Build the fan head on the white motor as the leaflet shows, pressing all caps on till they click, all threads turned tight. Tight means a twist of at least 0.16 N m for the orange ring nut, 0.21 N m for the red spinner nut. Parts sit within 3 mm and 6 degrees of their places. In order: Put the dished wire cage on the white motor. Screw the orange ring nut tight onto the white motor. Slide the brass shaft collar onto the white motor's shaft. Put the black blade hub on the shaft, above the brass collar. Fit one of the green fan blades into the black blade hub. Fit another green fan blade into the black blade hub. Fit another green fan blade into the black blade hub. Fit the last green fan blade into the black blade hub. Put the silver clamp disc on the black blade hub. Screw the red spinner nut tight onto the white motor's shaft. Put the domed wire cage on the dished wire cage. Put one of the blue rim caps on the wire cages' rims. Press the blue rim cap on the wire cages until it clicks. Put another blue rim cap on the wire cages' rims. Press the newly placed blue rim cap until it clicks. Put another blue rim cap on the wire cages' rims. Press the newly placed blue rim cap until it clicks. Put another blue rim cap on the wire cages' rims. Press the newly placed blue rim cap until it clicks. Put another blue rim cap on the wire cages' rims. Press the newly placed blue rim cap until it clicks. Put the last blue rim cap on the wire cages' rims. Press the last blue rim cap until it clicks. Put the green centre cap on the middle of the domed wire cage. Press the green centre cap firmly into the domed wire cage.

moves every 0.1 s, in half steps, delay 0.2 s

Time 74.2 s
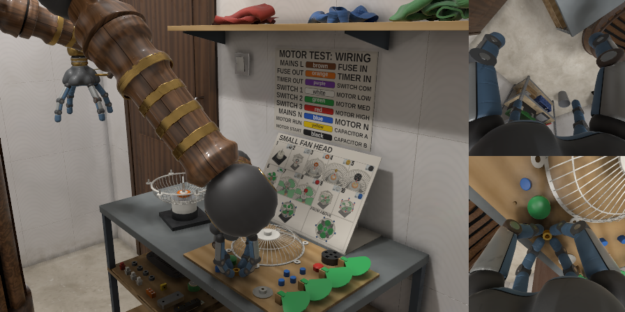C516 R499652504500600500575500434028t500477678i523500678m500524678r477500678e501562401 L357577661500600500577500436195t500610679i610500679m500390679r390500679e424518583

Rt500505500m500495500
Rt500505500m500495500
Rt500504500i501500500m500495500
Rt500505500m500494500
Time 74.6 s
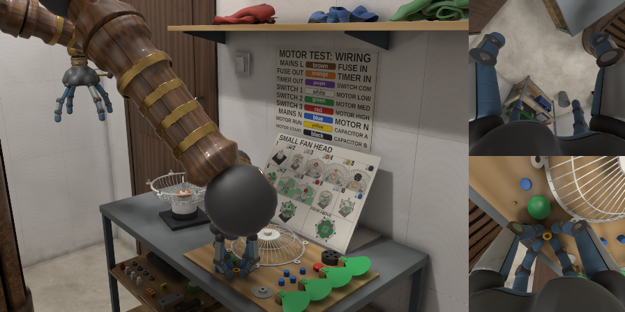C516 R499652504500600500575500434022t500481679i525500679m500522679r475500679e501562401 L357577661500600500577500436195t500610679i610500679m500390679r390500679e424518583

Rt500501499i498500499m500497498r502500499
Rt500504497i493500497m500493496r506500497
Rt500507495i489500495m500489493r510500495
Rt500508495i489500494m500488493r510500495
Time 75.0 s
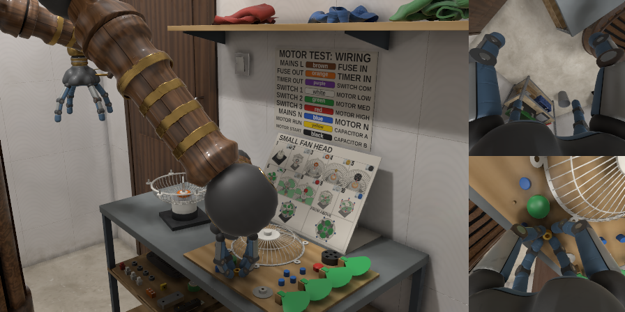C516 R500652504501600500575500434017t500484680i526500679m500520680r475500679e501562401 L357577661500600500577500436195t500610679i610500679m500390679r390500679e424518583

Rt500507496i493500497
Rm500489494
Rr503500499
hold
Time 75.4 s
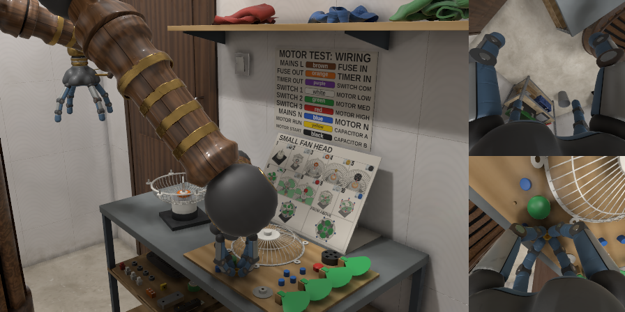C516 R499652504500600500575500434015t500485678i517500675m500518678r482500675e501562401 L357577661500600500577500436195t500610679i610500679m500390679r390500679e424518583

hold
R498496499
R498492499
R496480502
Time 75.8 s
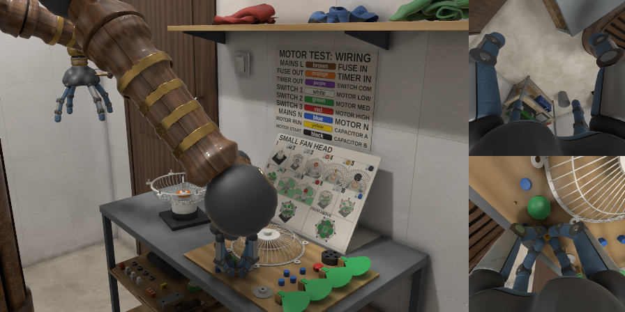C516 R499652504500600500575500434015t500484678i517500675m500518678r482500675e501562401 L357577661500600500577500436195t500610679i610500679m500390679r390500679e424518583

R493468510e512496511
R486452524e517500526
R478440543m501489495r504500498e514508543
R468434565500498500500e515516568
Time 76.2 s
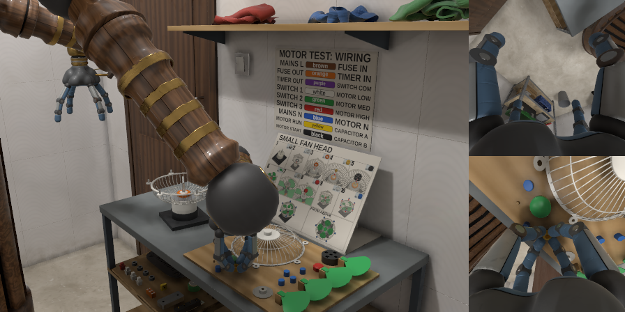C516 R499648505500600500575500434015t500484678i517500675m500518678r482500675e502561402 L357577661500600500577500436195t500610679i610500679m500390679r390500679e424518583

R459430583e514520591
R454430594498498499500e512522609
R451430599500498500500e508520618
R454436594500498500500
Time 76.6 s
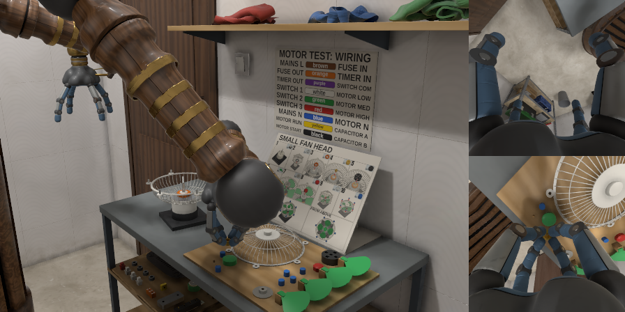C516 R493634518500600501576500435015t500484678i517500675m500519679r482500675e505564414 L357577661500600500577500436195t500610679i610500679m500390679r390500679e424519583

R457440587e490518609
R458446585501498498500
R458452585
R457456587503498499500e510480608
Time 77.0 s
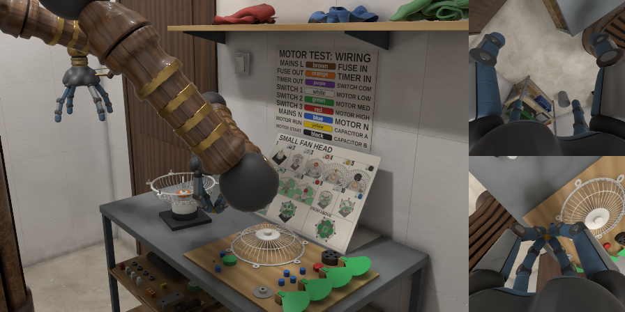C516 R483620539500600500577500436015t500484678i517500675m500518679r482500675e504568439 L357578661500600500577500436195t500610679i610500679m500390679r390500679e424518583

R456468591e519464609
R456478598503498499500e508464611
R454490602503496499500e491470611
R451498602e481470608
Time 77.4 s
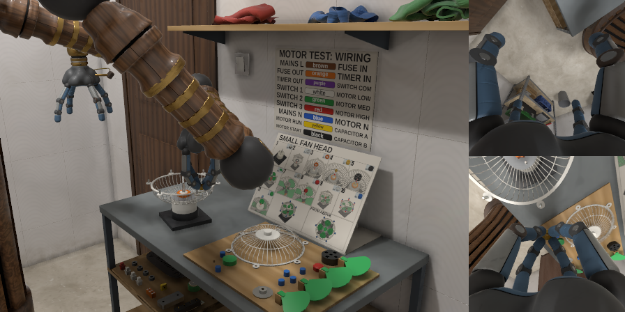C516 R473611558500600500577500437015t500484678i517500675m500518679r482500675e505564462 L357578661500600500577500436195t500610679i610500679m500390679r390500679e424519583

R452502598503498499500e477470600
R456502591e476470590
R466502573504498501500e477474571
R475500555e482478553
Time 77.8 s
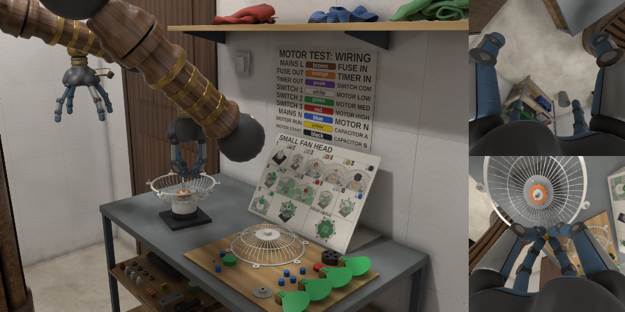C516 R462610580500600499579499438015t500484678i517500675m500518679r482500675e501558486 L357578661500600500577500436195t500610679i610500679m500390679r390500679e424518583

R488500533
R497500515
R501500503t500506497i496499497m501489494r505500497
hold
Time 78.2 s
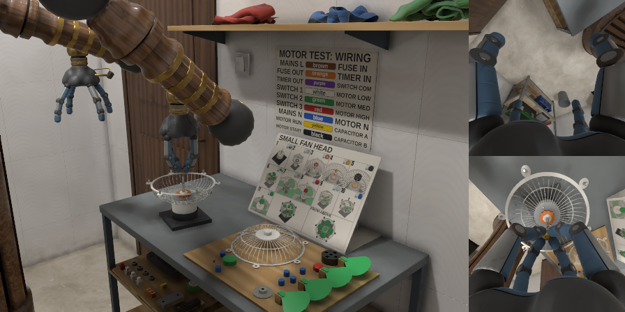C516 R456610594500600499579499439015t500484678i517500675m500518679r482500675e497553499 L357578661500600500577500436195t500610679i610500679m500390679r390500679e424519583

hold
hold
hold
Ri496500499m501490495r503499499
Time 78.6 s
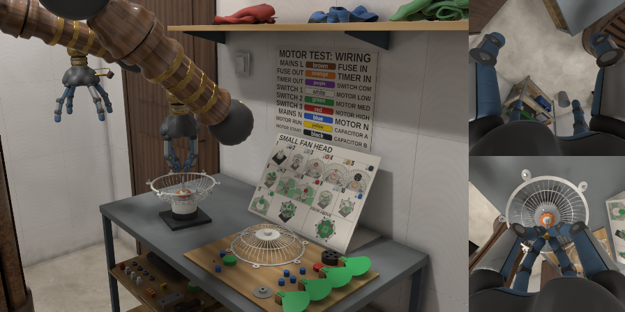C516 R456611594500600500579500439015t500484678i517499675m500518678r483500675e496553499 L357578661500600500577500436195t500610679i610500679m500390679r390500679e424518583

R501498496
hold
hold
R502498497
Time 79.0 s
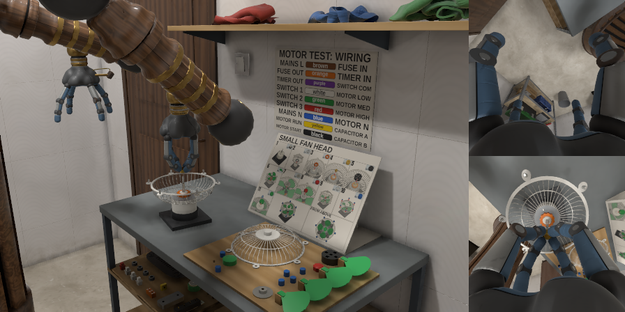C516 R456611594500600501579500439015t500484678i517499675m500518678r484500674e496553499 L357578661500600500577500436195t500610679i610500679m500390679r390500679e424518583

Rt500506497i498500499m501492496r499500501
R499500497t500505498i500501500m501494497r497500502
R499502497r498499501
R501504496
R501506496i499500499r500499499
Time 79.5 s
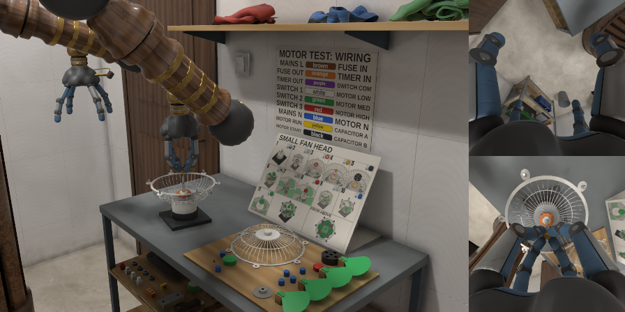C516 R456611594500600501579500439015t500484679i517500675m500518678r484500675e497553498 L357578661500600500577500436195t500610679i610500679m500390679r390500679e424518583

R501508496
R501510496
R499510497
R499508497i499499500r501501500
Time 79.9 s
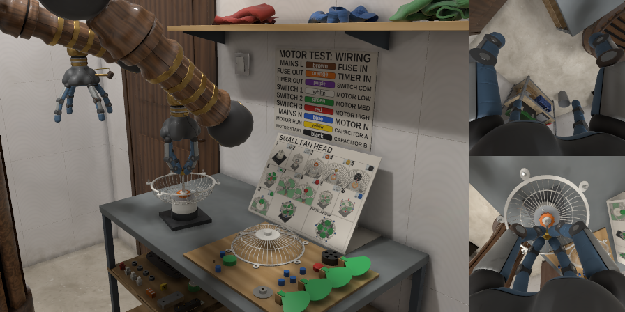C516 R456612594500600501579500439015t500484679i518500675m500518679r482499675e496554498 L357578661500600500577500436195t500610679i610500679m500390679r390500679e424518583

R499508497
R502508497
R502508497
R499508497
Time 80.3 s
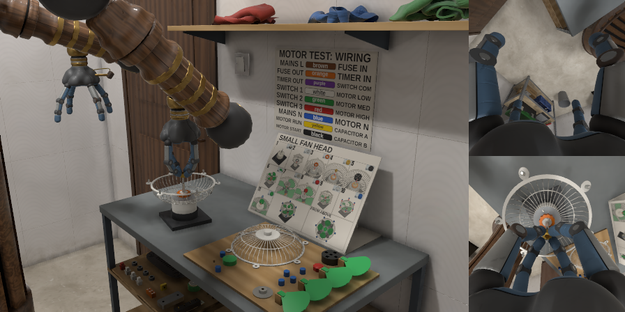C516 R456615594500600500579500439015t500484679i518499676m501518679r482499675e495555498 L357578661500600500577500436195t500610679i610500679m500390679r390500679e424518583

R499508497t500506497i497500499
R499508497m500493497
R499510497i497500498m500493496
R499510497m500492496
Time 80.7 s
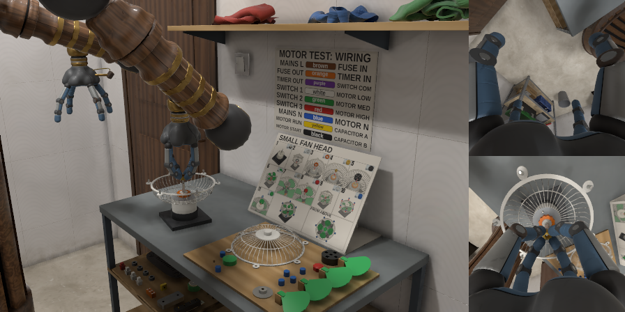C516 R456617594500600500579500439015t500484679i518499676m501519679r483499675e495556497 L357578661500600500577500436195t500610679i610500679m500390679r390500679e424518583

R501508496
R501508496
R501508496
R499508497e501494506
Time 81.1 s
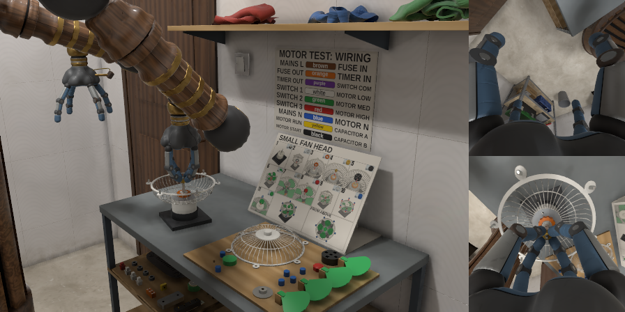C516 R456620594500600500579500439015t500484679i517499675m500519679r483500675e494556497 L357578661500600500577500436195t500610679i610500679m500390679r390500679e424518583

R499510497
R502510497t500507496i497500499m500491495r503500499
R502510497m500490495
R502510497
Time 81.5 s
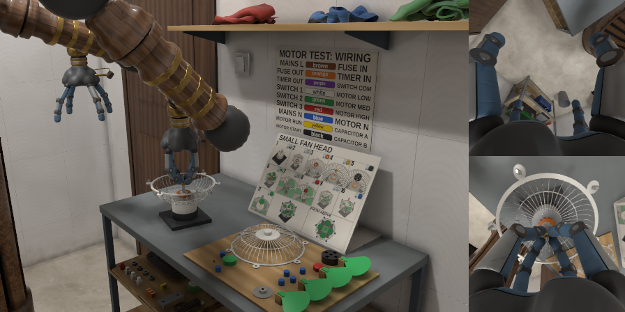C516 R456622594500600500579500439015t500484679i517499675m500519679r482500675e494556497 L357578661500600500577500436195t500610679i610500679m500390679r390500679e424518583

R501510496i496500498
R501510496t500508496
R501510496
R501510496
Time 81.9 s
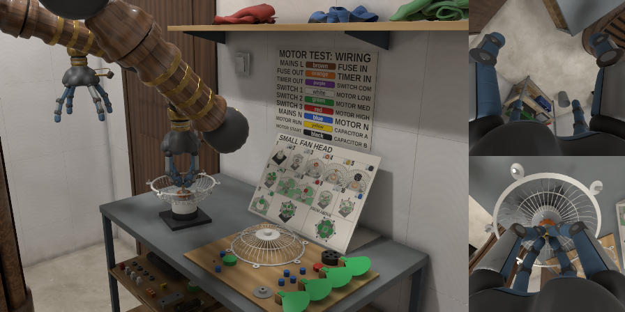C516 R456624594500600501579500439015t500484679i517499675m501518678r483499675e494557496 L357578661500600500577500436195t500610679i610500679m500390679r390500679e424518583

R501510496
R501498496
hold
hold
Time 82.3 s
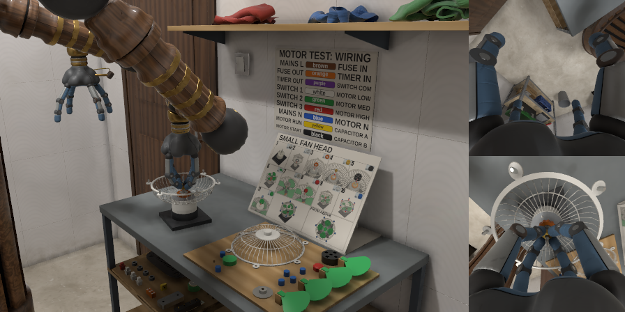C516 R456626594500600501579500439015t500484679i517499675m501518678r483499675e493558496 L357578661500600500577500436195t500610679i610500679m500390679r390500679e424518583

hold
hold
hold
R501494496
R501490496
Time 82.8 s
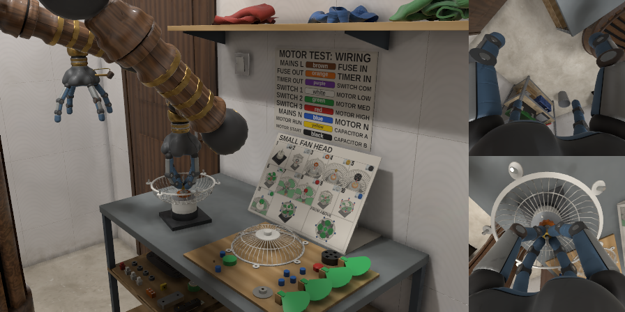C516 R456625594500600501579500439015t500484679i518499675m501518678r483499675e493558496 L357578661500600500577500436195t500610679i610500679m500390679r390500679e424518583

R501482496
R501474496
R501468496
R502466497
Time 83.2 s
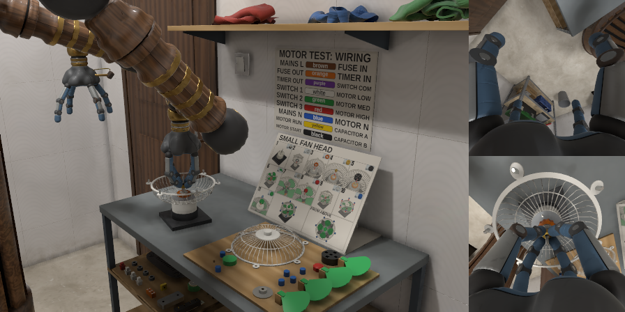C516 R456624594500600501579500439015t500484679i518499675m501518678r483499675e493558496 L357578661500600500577500436195t500610679i610500679m500390679r390500679e424518583

R501466498
R501466498e510482514
R499468497
R499472497
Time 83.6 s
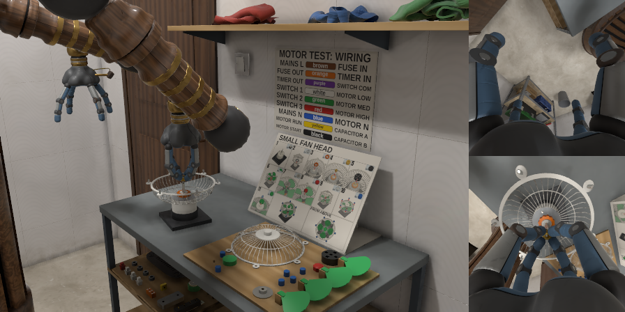C516 R456617594500600501579500439015t500484679i517500675m500518678r483499675e494556497 L357578661500600500577500436195t500610679i610500679m500390679r390500679e424518583

R499480497
R499488497
R499494497
hold
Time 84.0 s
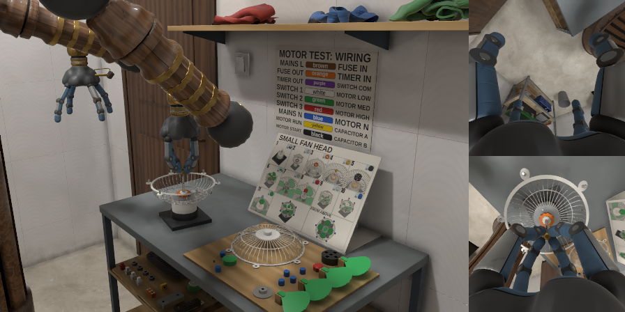C516 R456611594500600501579500439015t500484679i517500675m500518678r483499675e496554498 L357578661500600500577500436195t500610679i610500679m500390679r390500679e424518583

Rt501508495i496501498m501491496r503500498
hold
hold
R499500497
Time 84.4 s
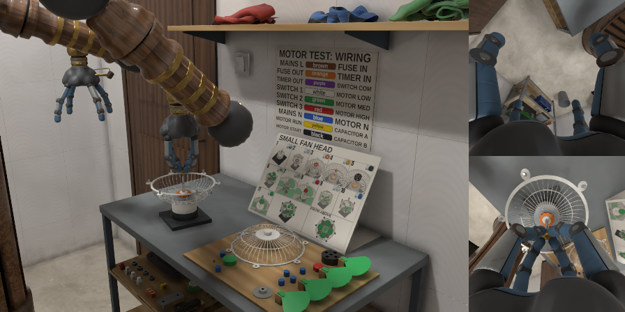C516 R456611594500600501579500439015t500484679i517500675m500518679r483499675e496554498 L357578661500600500577500436195t500610679i610500679m500390679r390500679e424518583

R499502497i496499498m501489494
R499506497
R499508497
R499508497
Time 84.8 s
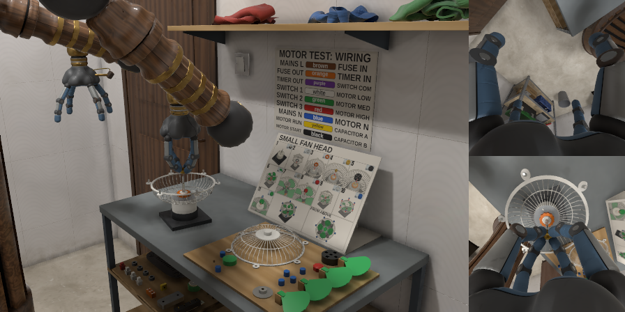C516 R456611594500600500579500439015t500485678i517501675m500519679r484500674e496554498 L357578661500600500577500436195t500610679i610500679m500390679r390500679e424518583

R499508497
R499510497
R501510496
R501508496t501507496r501501500
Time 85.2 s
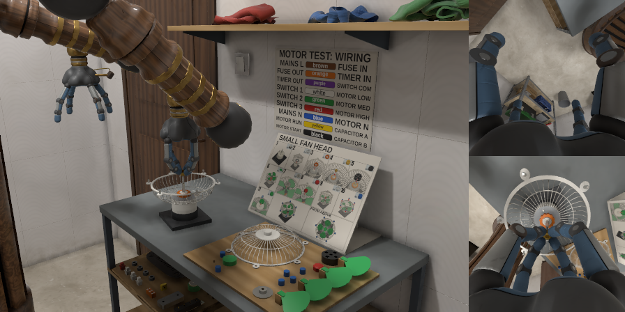C516 R456613594500600500579500439015t500485678i517500675m500519679r484500674e495555498 L357578661500600500577500436195t500610679i610500679m500390679r390500679e424518583

R501508498
R499510497
R499510497
R501508496
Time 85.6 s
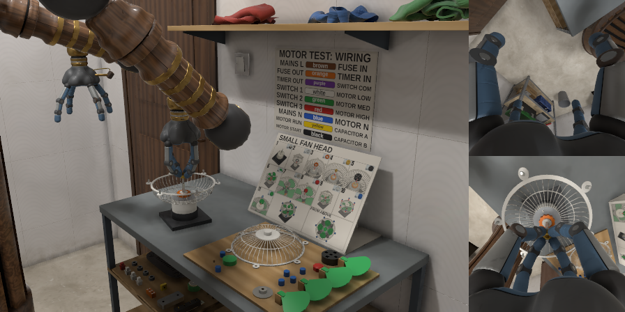C516 R456616594500600500579500439015t500485678i517500675m500519679r484500675e495555497 L357578661500600500577500436195t500610679i610500679m500390679r390500679e424518583

R501508496e502494504
R499508497
R501508498
R499510497
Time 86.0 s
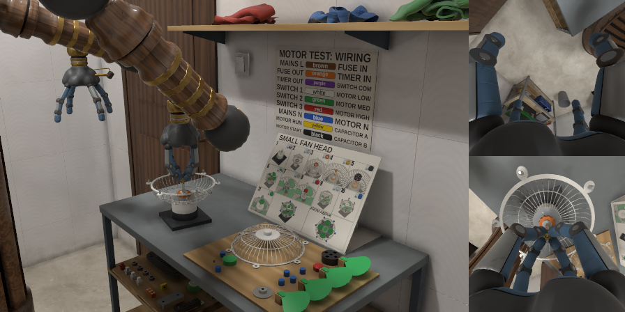C516 R456618594500600500579500439015t500485678i517500675m500519679r484500675e494556497 L357578661500600500577500436195t500610679i610500679m500390679r390500679e424518583

R499508497
R499508497
R501508496
R502510497
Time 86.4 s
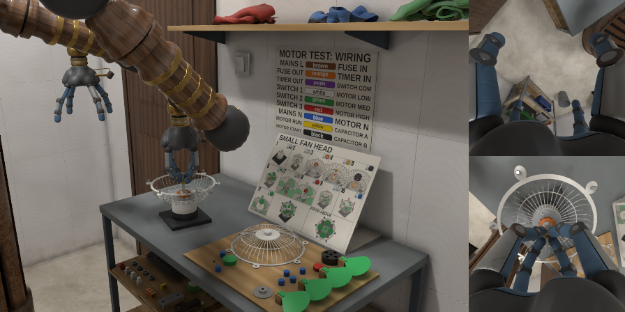C516 R456620594500600500579500439015t500485678i517500675m500519679r484500675e494556497 L357578661500600500577500436195t500610679i610500679m500390679r390500679e424518583

R501508498
R501508498
R502510497
R501510496
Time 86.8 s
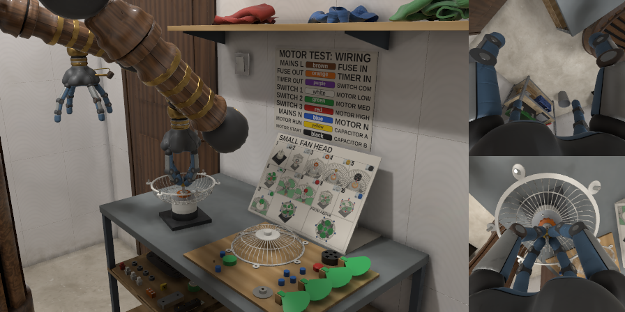C516 R456623594500600500579500439015t500485678i517500675m500519679r483500675e493557496 L357578661500600500577500436195t500610679i610500679m500390679r390500679e424518583

R501510496
R501512496
R499512497
R499510497
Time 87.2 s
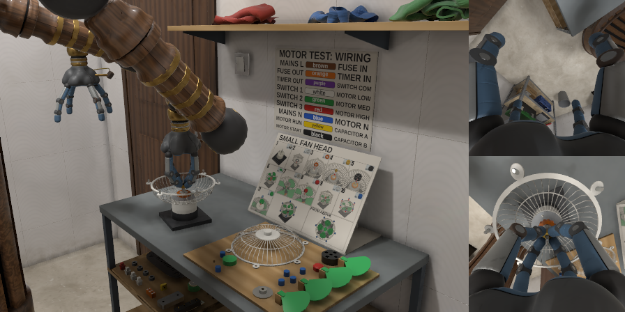C516 R456625594500600500579500439015t500484678i517500675m501518679r483500675e493558496 L357578661500600500577500436195t500610679i610500679m500390679r390500679e424518583

R501496496
Rt501507496m500490495r503499498
hold
hold
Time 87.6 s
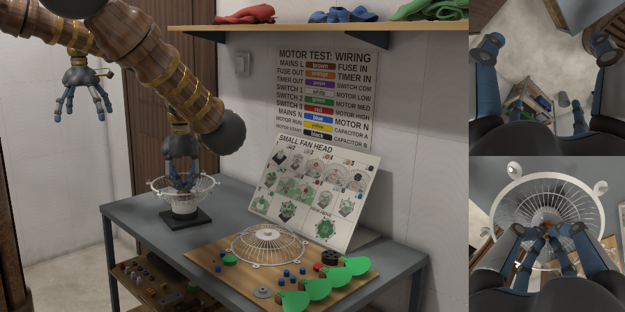C516 R456626594500600500579500439015t500484678i517500675m501518678r482500675e492558496 L357578661500600500577500436195t500610679i610500679m500390679r390500679e424518583

hold
hold
R499494497
R499490497
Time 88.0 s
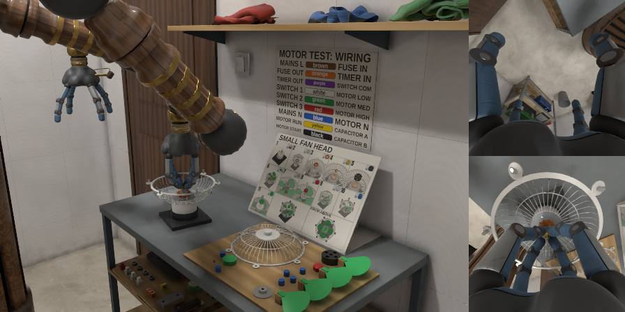C516 R456625594500600501579500439015t500484678i517500675m500518678r482500675e492558496 L357578661500600500577500436195t500610679i610500679m500390679r390500679e424518583

R499482497
R501474496
R501470496
R499468497
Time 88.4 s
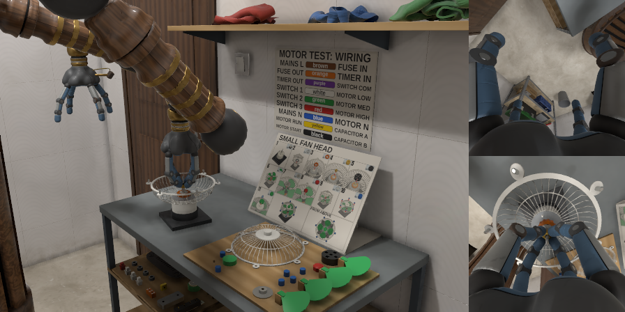C516 R456624594500600501579500439015t500484678i517500675m500518678r482500675e493558496 L357578661500600500577500436195t500610679i610500679m500390679r390500679e424518583

R501466498
R501466498e510482514
R499470497
R499472497
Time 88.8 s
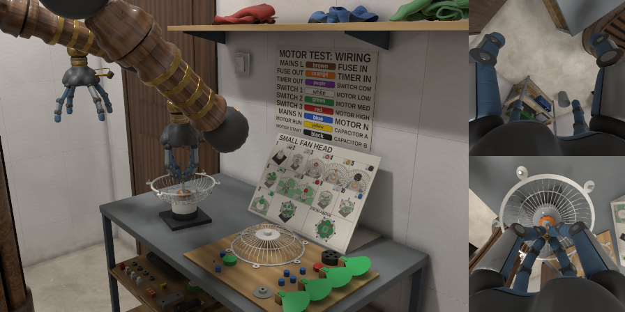C516 R456617594500600501579500439015t500484678i517500675m500518678r482500675e494557497 L357578661500600500577500436195t500610679i610500679m500390679r390500679e424518583

R499480497
R499486497
hold
hold
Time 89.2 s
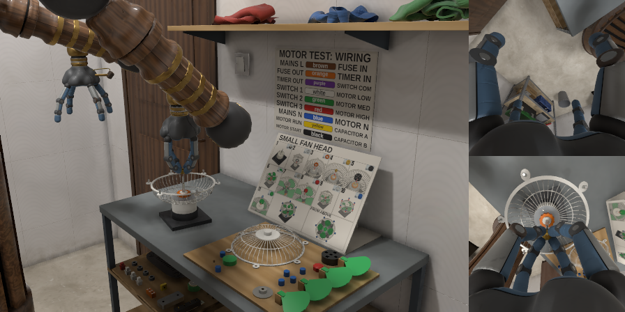C516 R456611594500600501579500439015t500484678i517500675m500518678r482500675e495554498 L357578661500600500577500436195t500610679i610500679m500390679r390500679e424518583

hold
hold
R502502497
R502504497
R499508497
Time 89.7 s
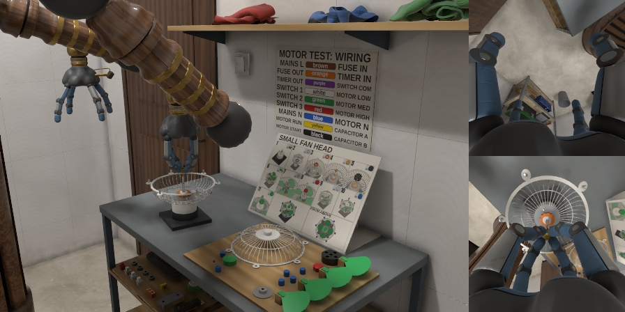C516 R456611594500600501579500439015t500484678i517500675m500518678r482500675e495554498 L357578661500600500577500436195t500610679i610500679m500390679r390500679e424518583

R499508497
R499510497t501507496m500491495r504499498
R499510497500500500500
R499508497
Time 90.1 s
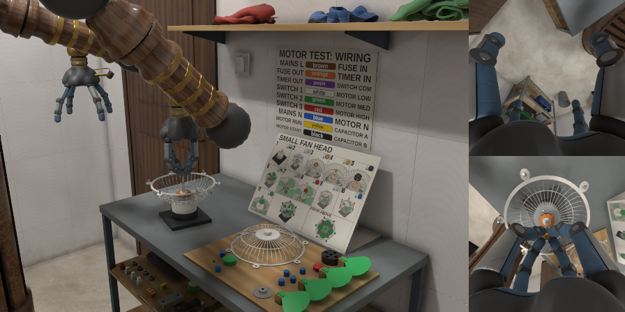C516 R456613594500600500579500439015t500484678i517500675m500518678r482500675e495555498 L357578661500600500577500436195t500610679i610500679m500390679r390500679e424518583

R501508496
R501508496
R499508497
R499508497
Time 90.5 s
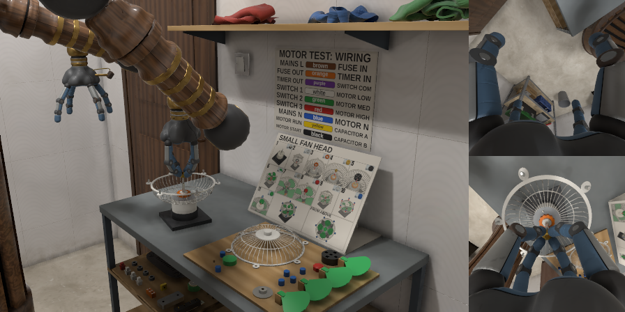C516 R456615594500600500579500439015t500484678i517500675m500518678r482500675e494556497 L357578661500600500577500436195t500610679i610500679m500390679r390500679e424518583

R499510497
R501510496
R501508496e502494504
R501508498
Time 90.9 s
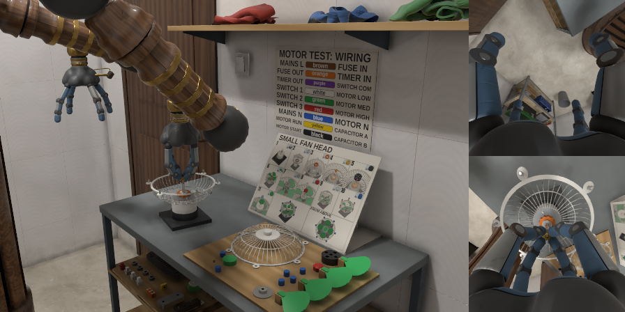C516 R456618594500600500579500439015t500484678i517500675m500518678r482500675e493556497 L357578661500600500577500436195t500610679i610500679m500390679r390500679e424518583

R501508498
R499508497
R501508496
R501508496
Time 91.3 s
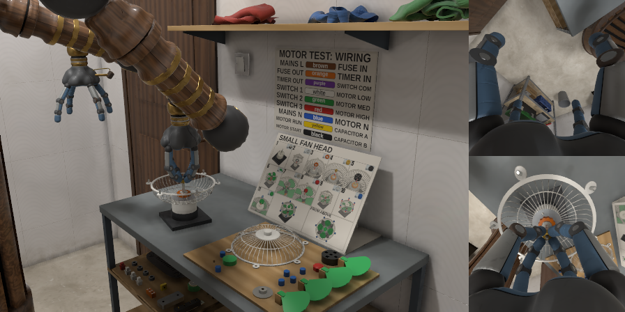C516 R456620594500600500579500439015t500484678i517500675m500518678r482500675e494556497 L357578661500600500577500436195t500610679i610500679m500390679r390500679e424518583

R499508497
R501508498
R499510497
R499510497
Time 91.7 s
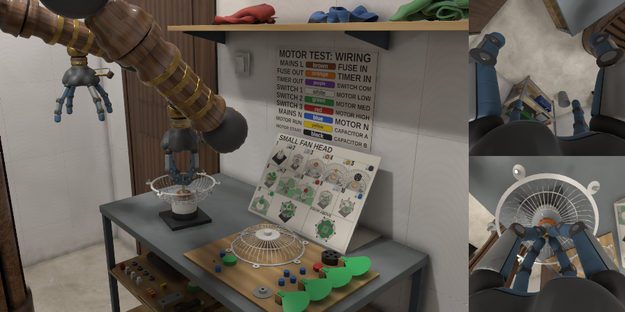C516 R456622594500600500579500439015t500484678i517500675m500518678r482500675e493557496 L357578661500600500577500436195t500610679i610500679m500390679r390500679e424518583

R499508497
R501508496
R501508496
R499508497
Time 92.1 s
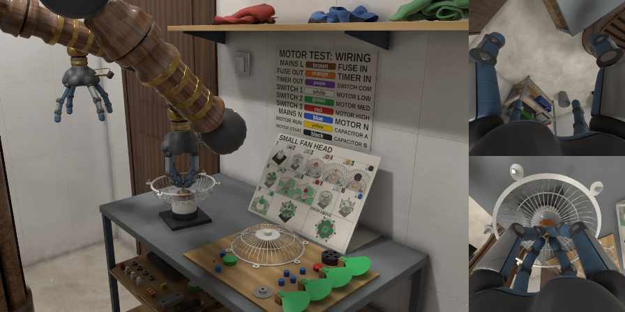C516 R456624594500600500579500439015t500484678i517500675m500518678r482499675e492558496 L357578661500600500577500436195t500610679i610500679m500390679r390500679e424518583

R499508497
R499510497
R501510496
R501508496
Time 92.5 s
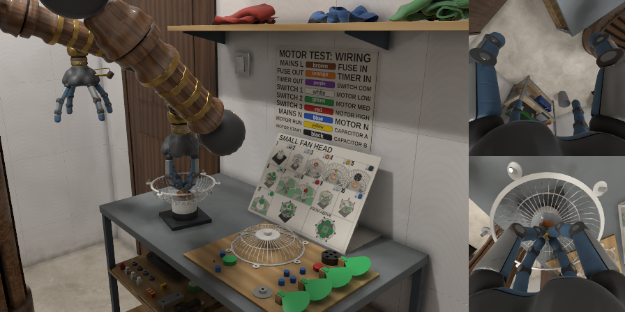C516 R456627594500600500579500439015t500484678i517500675m500518678r483499675e492559496 L357578661500600500577500436195t500610679i610500679m500390679r390500679e424518583

R499504497
R499502497
hold
hold
